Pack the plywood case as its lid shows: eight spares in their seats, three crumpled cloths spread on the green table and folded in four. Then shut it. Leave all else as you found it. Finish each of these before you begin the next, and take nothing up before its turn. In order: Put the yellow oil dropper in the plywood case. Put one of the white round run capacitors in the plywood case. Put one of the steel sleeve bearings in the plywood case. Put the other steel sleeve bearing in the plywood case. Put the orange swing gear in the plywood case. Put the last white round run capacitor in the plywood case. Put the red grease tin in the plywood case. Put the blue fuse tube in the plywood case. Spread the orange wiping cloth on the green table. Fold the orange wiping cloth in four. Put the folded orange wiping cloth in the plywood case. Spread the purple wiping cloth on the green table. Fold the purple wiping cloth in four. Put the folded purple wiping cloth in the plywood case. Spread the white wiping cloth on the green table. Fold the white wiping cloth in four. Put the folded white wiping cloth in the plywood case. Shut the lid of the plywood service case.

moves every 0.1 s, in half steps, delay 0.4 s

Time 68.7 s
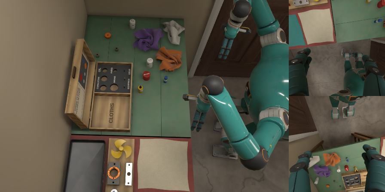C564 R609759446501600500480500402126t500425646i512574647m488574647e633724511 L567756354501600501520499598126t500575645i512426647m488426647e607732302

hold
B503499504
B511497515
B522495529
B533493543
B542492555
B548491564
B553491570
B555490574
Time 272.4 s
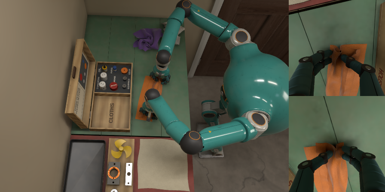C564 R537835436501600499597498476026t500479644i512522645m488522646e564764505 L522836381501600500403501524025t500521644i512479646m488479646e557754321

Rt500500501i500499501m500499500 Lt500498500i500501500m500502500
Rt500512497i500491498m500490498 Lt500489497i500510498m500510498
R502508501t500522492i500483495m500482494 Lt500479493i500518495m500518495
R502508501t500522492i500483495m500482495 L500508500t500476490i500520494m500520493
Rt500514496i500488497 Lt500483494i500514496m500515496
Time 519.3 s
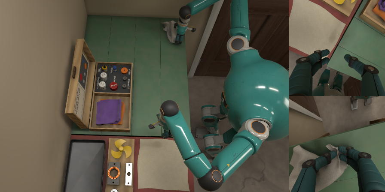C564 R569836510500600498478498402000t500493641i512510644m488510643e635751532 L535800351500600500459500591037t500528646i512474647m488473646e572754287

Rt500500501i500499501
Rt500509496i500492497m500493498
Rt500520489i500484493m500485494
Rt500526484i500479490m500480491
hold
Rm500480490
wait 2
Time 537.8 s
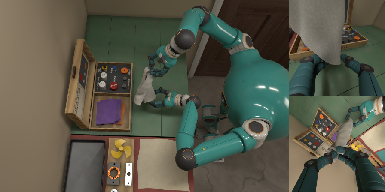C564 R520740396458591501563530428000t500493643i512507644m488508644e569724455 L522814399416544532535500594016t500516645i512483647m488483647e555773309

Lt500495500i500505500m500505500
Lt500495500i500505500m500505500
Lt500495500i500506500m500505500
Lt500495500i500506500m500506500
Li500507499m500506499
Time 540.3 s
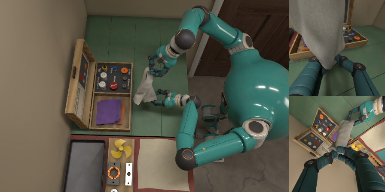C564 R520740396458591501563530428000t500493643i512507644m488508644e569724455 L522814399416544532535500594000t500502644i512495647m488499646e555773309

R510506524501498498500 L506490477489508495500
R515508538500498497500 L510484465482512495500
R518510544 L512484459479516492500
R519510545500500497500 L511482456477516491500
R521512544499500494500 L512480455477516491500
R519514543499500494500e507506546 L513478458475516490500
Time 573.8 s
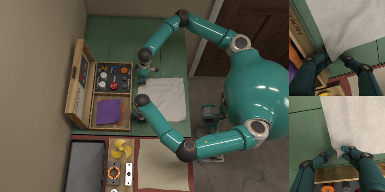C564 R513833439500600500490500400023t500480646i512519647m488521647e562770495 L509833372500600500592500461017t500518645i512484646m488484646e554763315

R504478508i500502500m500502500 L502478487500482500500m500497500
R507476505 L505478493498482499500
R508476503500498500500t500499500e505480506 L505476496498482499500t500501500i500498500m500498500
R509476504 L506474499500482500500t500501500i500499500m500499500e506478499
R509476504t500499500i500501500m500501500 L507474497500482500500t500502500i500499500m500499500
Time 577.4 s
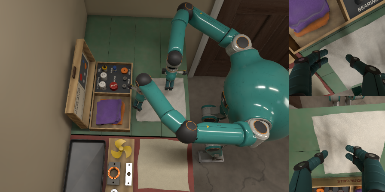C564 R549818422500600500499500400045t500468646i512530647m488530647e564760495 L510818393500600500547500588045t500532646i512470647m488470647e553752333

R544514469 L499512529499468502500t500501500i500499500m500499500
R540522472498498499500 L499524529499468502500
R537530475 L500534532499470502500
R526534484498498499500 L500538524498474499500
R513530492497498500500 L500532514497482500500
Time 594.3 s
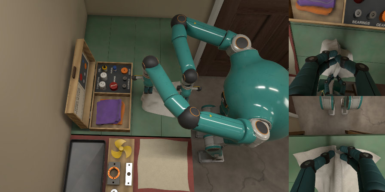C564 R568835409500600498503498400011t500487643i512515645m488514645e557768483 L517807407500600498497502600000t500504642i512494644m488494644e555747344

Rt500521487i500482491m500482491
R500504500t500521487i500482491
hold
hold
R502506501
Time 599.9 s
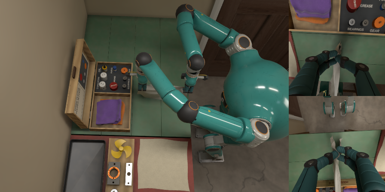C564 R569807407500600499499499400000t500495641i512507644m488506644e560752482 L509807407500600498501502600000t500504642i512494644m488494644e555750350

R501522457 L497520459
R502526460 L497524459
R500528461 L497528459
R500530461e492510463 L499530460
R500530461e493510461 L499530463
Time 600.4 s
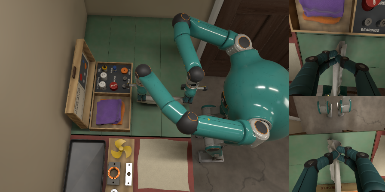C564 R569813396500600499499499400000t500496641i512507644m488506644e556755470 L509813396500600498501502600000t500504642i512494644m488494644e554750338

R502532462e494512464 L498530464
R501532464 L498532464
R500534466 L498534464
R500534466 L498534464
R503534465 L497534466
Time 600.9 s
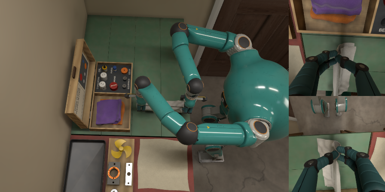C564 R569820385500600499499499400000t500496641i512507644m488506644e554758459 L509820386500600498501502600000t500504642i512494644m488494644e554753328

R501534464 L496532463
R501532464m500480490 L498530464
R501526471 L498524472m500521489
R502518480 L499518480
R502508490 L498510489
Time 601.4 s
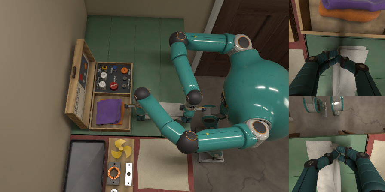C564 R568830376500600499499499400000t500496641i512507644m488506644e553764449 L509830376501600498501502600000t500504642i512494644m488494644e554757320

Rt500522486i500480490
Li500520489
hold
Rt500521487i500482491m500482490 Lt500478486i500518491m500519490
Rt500518490i500484493m500484492 Lt500483490i500514493m500515493
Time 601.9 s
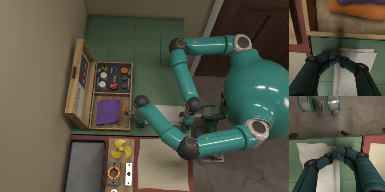C564 R568834371500600499499499400000t500495641i512507644m488506644e553766444 L509834371501600498501502600000t500504642i512494644m488494644e555759317

R500498500t500516491i500486493m500486493 Lt500486493i500512495m500512495
R498498499498500499500t500511495i500490496m500490496 L500498500t500491496i500508497m500508497
R500496497t500498501i500501500m500501500 Lt500503501i500499500m500499500
R500496497t500489504i500508502m500509502 L500498497t500512503i500491502m500491502
R501498496t500488504i500508502m500509502 L499500494t500511503i500493502m500492502
R499500494t500485503i500512502m500513501 L500500493t500515502i500488501m500488501
R499500492t500494501i500505501m500505501 L500500493t500506501i500495501m500495501
R499498492t500493500i500507500m500507500 L500500493t500509500i500492500m500492500
R500498490t500497500i500503500m500503500 L501500491t500504500i500496500m500496500
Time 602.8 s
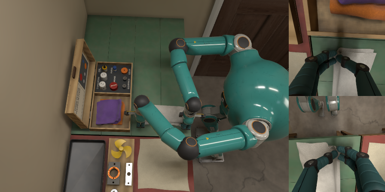C564 R568833370500600498499498400004t500490644i512511645m488510646e553766444 L509834370500600498501502600004t500511644i512489646m488489646e555758316

R500500490t500494500i500507500m500507500 L500500490t500507500i500493500m500493500
R501500488t500497500i500503500m500503500 L500500490t500503500i500496500m500496500
R500498490t500495500i500506500m500505500 L500500490t500504500i500495500m500495500e505492493
R500498493 L500500493
R500500497i500503500m500503500 L500498497
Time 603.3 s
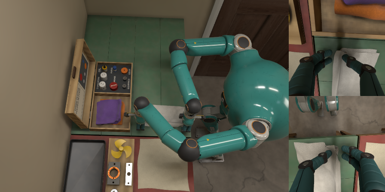C564 R568833368500600498499498400026t500478646i512521647m488521647e553767442 L509834368500600498501502600027t500523645i512479647m488479647e555758314

hold
hold
hold
R501490498t500499500i500501500m500501500 L500490497t500501500i500499500m500499500
R500478497t500498500i500502500m500502500 L501478496t500502500i500498500m500498500
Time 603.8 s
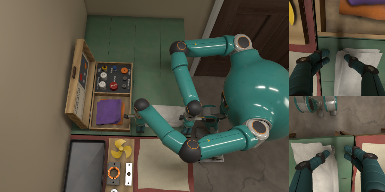C564 R568833366500600498499498400038t500472646i512527647m488527647e553766440 L509834367500600498501502600037t500528646i512473647m488473647e556757313

R498466499 L501466498
R497460500t500498500i500502500m500502500 L502460501t500502500i500498500m500498500
R496458502 L503458502
R495460504 L505460503m500498500
R498466503m500501500e504476505 L505468503500500500500t500501500i500499500
R498476503 L502476504
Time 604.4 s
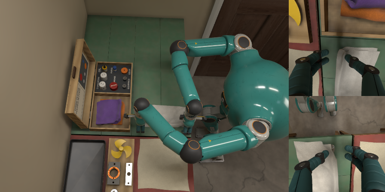C564 R568828366500600498499498400041t500470646i512528647m488528647e554763440 L509828366500600498501502600041t500529646i512472647m488472647e557754313

R499488502 L502488501
hold
hold
hold
R496500509500492500500 L504500498500492500500
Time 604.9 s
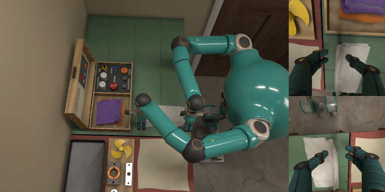C564 R567819367500600498499498400043t500469646i512529647m488530647e555759441 L510820367500600498501502600044t500531646i512470647m488470647e558751312

R490500518500482500500t500499500i500501500m500501500 L511498495500482500500t500501500i500499500
R484500526499474502500 L516498492500474500500
R483498532499468502500 L520498489500468500500
R480498535502466501500 L522498489501466498500
R480500535502466501500t500499500i500501500m500501500 L522498489501466498500m500499500e512488484
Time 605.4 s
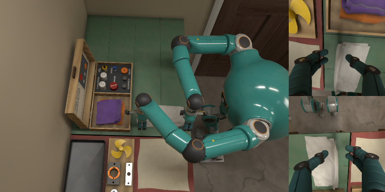C564 R566819369500600498505498400043t500469646i512530647m488530647e554759443 L511819366500600498495502600044t500531646i512470647m488470647e559751311

R481500533500466503500 L521500491501466498500e512486486
R481498533499466502500 L520500489501464498500t500501500i500499500
R481498533500466500500 L521498488501464498500
R479498534502466501500t500499500i500501500m500501500 L522498489501466498500m500499500
R480500532500464503500e502500536 L522500493501466498500
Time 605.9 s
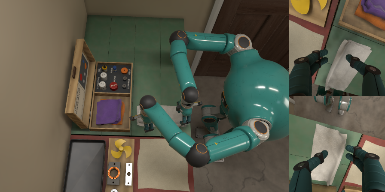C564 R561818377499600497535498406045t500468646i512531647m488531647e553761453 L516819364501600499465501594045t500532646i512469647m488469647e561748307

R480500532499464502500 L521500495498466499500
R479502527500466500500 L521502498498466499500
R478504521500466500500 L524504500501466498500
R480508515499466502500 L525506503503466500500
R479508512499466502500 L524506507501466498500
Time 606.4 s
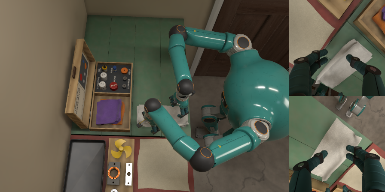C564 R556818386499600497564498423047t500467646i512531647m488532647e553762463 L522819361502600500437501577047t500532646i512469647m488469647e564746303

R479508509499466502500 L524508512501466498500
R477508508500466500500 L524510514501464498500e503490502
R477510508500466500500 L524510514503464500500e503490502
R480510508499466502500 L524508514503466500500e503492502
R480510508499464502500 L522510513501466498500
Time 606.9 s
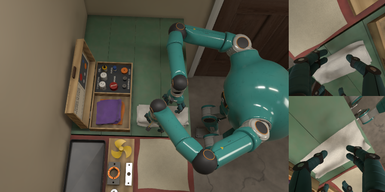C564 R550820390500600495585497447047t500467646i512531647m488532647e553766467 L529820363503600502415501553047t500532646i512469647m488468647e566745301

R481512506499464502500 L521512515501466498500
R479518505499466502500 L521518515501466498500
R480526503500468500500 L521526515500466500500
R484528501502472501500e500508497 L517528514500472500500
R491524499502480501500e500504497 L510524510502480501500
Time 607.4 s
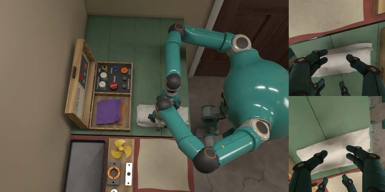C564 R544822392501600495597498477047t500467646i512531647m488532647e553769469 L535823367503600504403501523047t500532646i512469647m488468647e567743302

R497514498499490502500e500504500 L505514506
Re499510502
R497498500 L500498500500500500500
hold
hold
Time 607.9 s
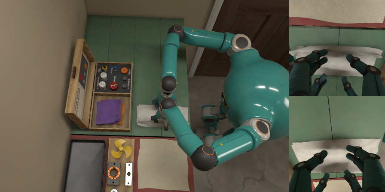C564 R541829392502600495600498498047t500467646i512531647m488532647e553772469 L539829370501600505400501502047t500532646i512469647m488468647e565744303

hold
R500508500 L499506502
R500514500 L499514502
R500520500 L499520502
R502522501 L499522502
R502518501 L500520503
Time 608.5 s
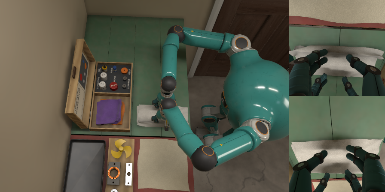C564 R541828392501600494600499498047t500467646i512531647m488532647e553773469 L538829370501600505400501502047t500532646i512469647m488468647e565744303

R500512500 L502514501
L500506500
R500502500
hold
L500500500
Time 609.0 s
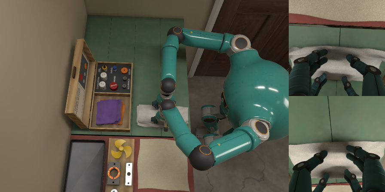C564 R541833392501600495600498498047t500467646i512531647m488532647e553775469 L538834371501600505400501502047t500532646i512469647m488468647e564746304

R500502500
R500504500 L500504500
R500506500 L500506500
R500508500 L500506500
R500510500 L500508500
R500508500 Li500499500
hold
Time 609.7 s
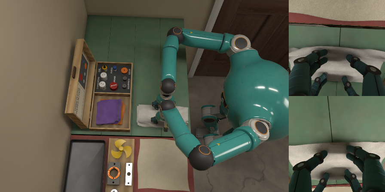C564 R541834392501600494600498498047t500467646i512532647m488532647e553776469 L538835371501600505400501502047t500533646i512469647m488468647e563747304

Ri500501500
Rt500501499i500500501m500499499 Lm500501500
Rt500506499i500496500m500495499 Lt500494499i500504500m500505499
Rt500512497i500492499m500491498 Lt500489498i500508499m500509498
Rt500516496i500488498m500488498 Lt500485496i500512498m500512497
Rt500515496i500486498m500488498 Lt500486496i500513498m500512497
Rt500508499i500491499m500492499 L500506500t500492498i500508499m500507499
R498506499t500502501m500496500 Lt500498501i500504501m500503501
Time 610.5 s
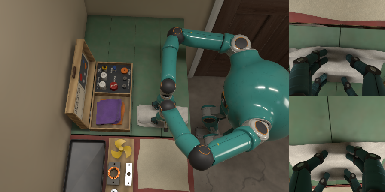C564 R541834392502600495600498498039t500472645i512530646m488528646e553776469 L538835371501600505400501502040t500528645i512470646m488472646e563747305

Rt500486504i500511503m500510502 L500506500t500502502i500501501
R500500500i500514503 L500500500t500503502i500500501m500499501
Rt500486503i500516504m500510502 Lt500501501i500500501m500500501
Rt500491502i500513503m500505501
R500504500t500493501i500510502 Li500501501
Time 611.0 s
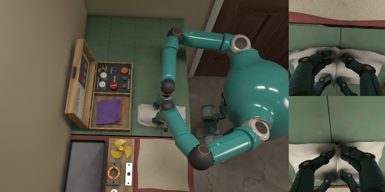C564 R541835392502600494600498498018t500483643i512518644m488518645e552776469 L539836371501600505400501502017t500517643i512481644m488483645e563747305

Lm500501500
Rt500497500
Rt500499500i500507502 Lt500500501
Lt500501501i500499501m500499501
Rt500501500i500506502
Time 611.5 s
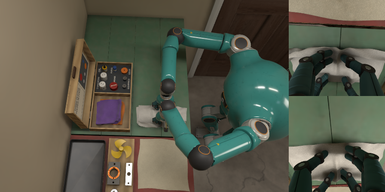C564 R541834392501600494600498498044t500468646i512529646m488528647e552776469 L539835371501600505400501502018t500518644i512482645m488483646e563747304

hold
Rt500502500i500505501
R502504501t500502500 Lt500501501
Rt500502500i500504501
hold
Ri500502501
hold
Ri500501501
L500506500
Ri500501501 Li500500501
Ri500500501
Lt500499501i500501501m500502500
Lt500495499i500503500m500505499
Ri500499500 L498508499t500485494i500511497m500512496
Lt500479490i500516494m500516494
Lt500483492i500514495m500514495
Ri500499500 Lt500480489i500518492m500517492
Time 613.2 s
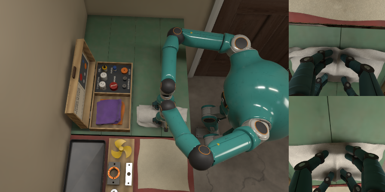C564 R541834392502600494600498498041t500470646i512530647m488528647e553776469 L539835371501600505400501502016t500517645i512483646m488484646e563747304

L500504500t500479487i500519491m500518491
L500506500m500518491
Rt500501500i500499500 Lt500480487m500519491
Li500518491
L498508499
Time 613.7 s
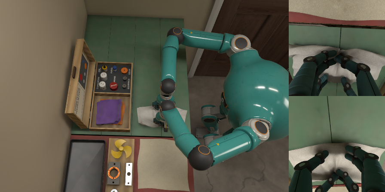C564 R541834392502600494600498498041t500470646i512529647m488528647e552776469 L539836371501600505400501502000t500504640i512492643m488494643e563747304

R499506502i500499500
hold
Rt500500499
Li500519491
hold
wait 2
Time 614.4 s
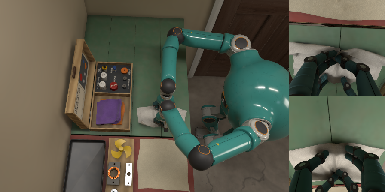C564 R541834392502600494600498498040t500471645i512528646m488528647e553776469 L539836371501600505400501502000t500504640i512492643m488494643e563747305

Rt500499501i500501500 Lt500479487
R497506500t500501501i500499500m500499500
R497508500t500505499i500496499m500495499
Rt500512496i500490498m500490497
R500508500t500516495i500486497m500486496 Lm500519490
Rt500511497i500490499m500491498
Rt500503500i500496500m500497500
R499506502t500498502i500500502m500500502
Rt500496503i500502502m500502502
R497508500t500496502
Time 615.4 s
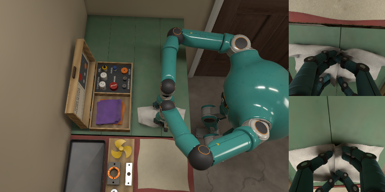C564 R541835392502600494600498498014t500485641i512516643m488516643e552776469 L538836371501600505400501502000t500504640i512492643m488494644e563747305

Ri500502502
Rt500498501i500502502m500501501
R500508500t500497501i500503502m500502501
Rt500495502i500506502m500505501
Rt500493502i500508503m500507501
Rt500492502i500509503m500508501
R499508502t500492502i500510503m500507501
Rt500493502i500511503m500506501
